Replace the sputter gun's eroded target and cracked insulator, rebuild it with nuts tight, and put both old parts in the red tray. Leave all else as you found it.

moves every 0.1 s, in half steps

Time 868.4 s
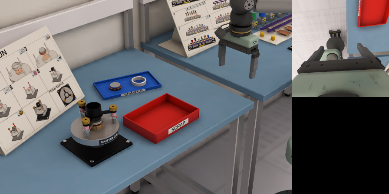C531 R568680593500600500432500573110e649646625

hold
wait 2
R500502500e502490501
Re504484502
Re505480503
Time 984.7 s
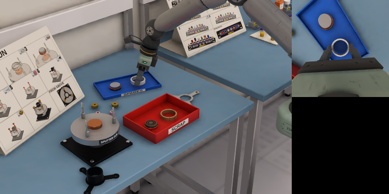C531 R486730671470595503511500599057e573627635

R481458438500494500500
R474454423500494500500
R472456417500494500500
R470456417500492500500
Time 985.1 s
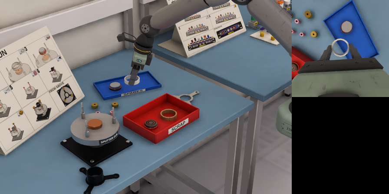C531 R480720654469595502506500600057e574624626

R472458415500492500500
R472460413500490500500
R470460413500490500500
R470462413500490500500
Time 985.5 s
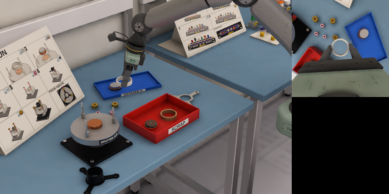C531 R474711634469595500499500600057e574622617

R470464413500490500500
R470464413500490500500
R470464413500490500500
R472466411500490502500
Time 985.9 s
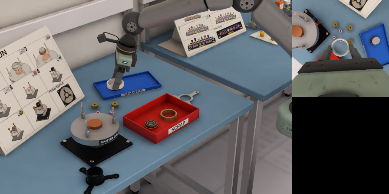C531 R467703615469595498491499600057e573624609

R472470409498490502500
R470470409498490500500
R468472411500490500500
R470476409500492500500
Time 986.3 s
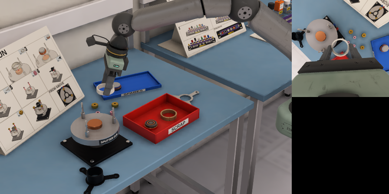C531 R461697594470595495483500599057e569628602

R470480409500492500500
R468488411500492500500
R472500419500494500500
R481522440500496502500
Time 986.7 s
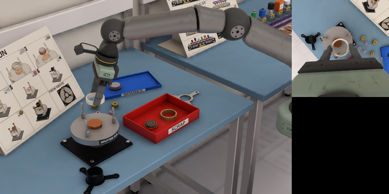C531 R455695576470595494479500598057e562640594

R489540466
R494556486498498500500
R498564496
R500550502
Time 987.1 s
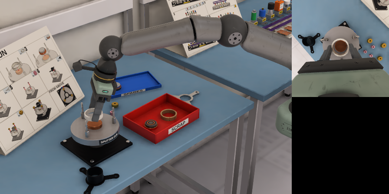C531 R453708573470595493477500597057e560644592

R502528500
R500514500
hold
hold
hold
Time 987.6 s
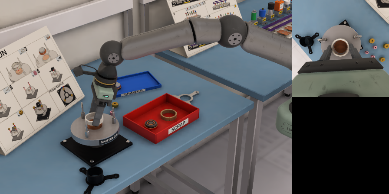C531 R453710573470595493477500597057e560645592

R500506500
R500512500
R500516500
R502518500
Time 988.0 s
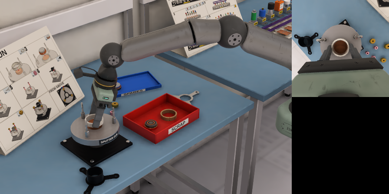C531 R453713573470595493477500597057e560645591

R502518500
R500514500
R500508500
hold
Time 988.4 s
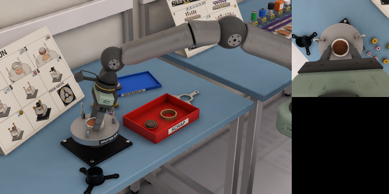C531 R454715573470595493477500597057e559645591

hold
R500502500500500500515
hold
R500502500
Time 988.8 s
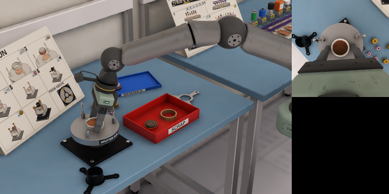C531 R454716573470595493477500597072e559646591

hold
R500492500
R500480500
R500458500
R498434500
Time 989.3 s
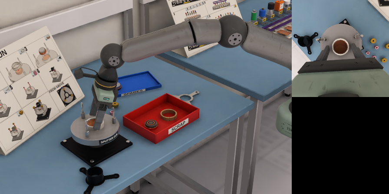C531 R454713573470595493477500597072e560644592

R500422504
R502428508
R503446526500500500489
R505468554500502500500
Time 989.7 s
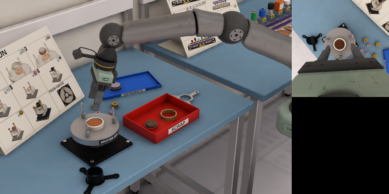C531 R454696575470595493477500597061e561642594

R510488580
R512506592500502500500
R510518596
R510524596500502500500
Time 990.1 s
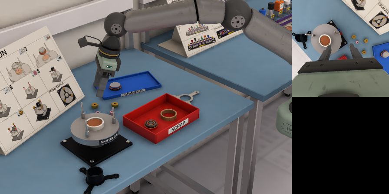C531 R456696595470595493479500598061e564635602

R512526596e507484534
R512528596502504500500
R510532594
R510536594500502500500
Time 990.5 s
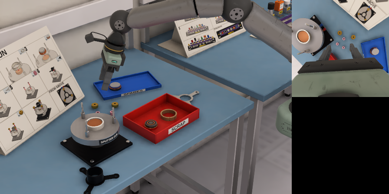C531 R459703616469595494481500598061e565632611

R512536592500502500500
R512536592500504500500
R510538592
R510542590500502500500
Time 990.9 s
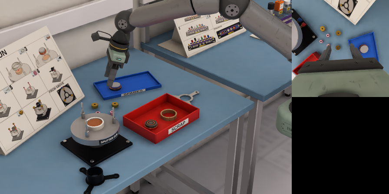C531 R461711637469595495483500599061e565633621

R510542588500502500500
R510542588500502500500
R510544584
R510540572500502500500
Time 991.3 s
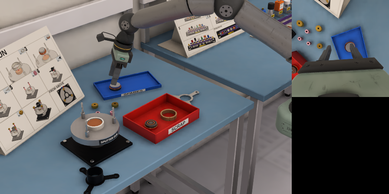C531 R463721656469595495484500599061e563638631

R505534552
R503526530
R502516512
hold
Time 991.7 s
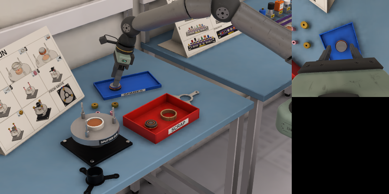C531 R464726664469595495485500599061e562642636

R500500502
hold
hold
R498510502
R498518504500502500500
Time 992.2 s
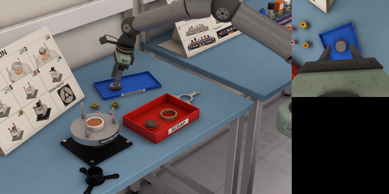C531 R464727664469595495485500599061e562643636

R498524502
R500524500
R500520500
R500512500
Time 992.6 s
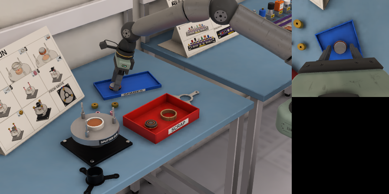C531 R464732664469595495486500599061e561645636

hold
hold
R500500500500500500460
R500500500500500500460
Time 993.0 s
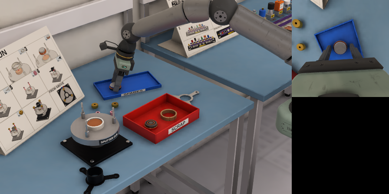C531 R464733664469595495486500599053e561645636

R500500500500500500460
R500500500500500500490
R500500500500500500490
R500500500500500500490
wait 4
R500490492
R498480482
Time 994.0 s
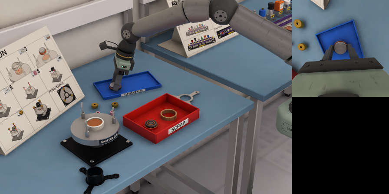C531 R464732663469595495486500599047e561644636

R495464460500498500500
R493452438
R490448422
R490450418502498500500
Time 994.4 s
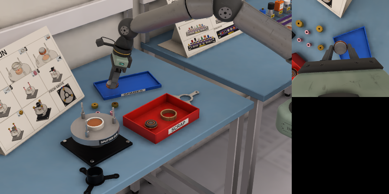C531 R462722649469595495485500599047e562639629

R492452416
R490452414500498500500
R490454414
R490456412500496500500
